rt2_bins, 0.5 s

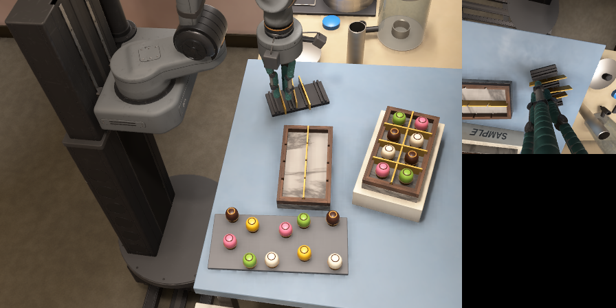R 390 48 919, 0 0 -100, -78 63 0, 18. Base. Camera 571 -888 1947, -21 57 -80, 97 19 -12

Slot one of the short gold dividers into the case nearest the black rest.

0 129 129 105 128 128 128 218 128 128 128
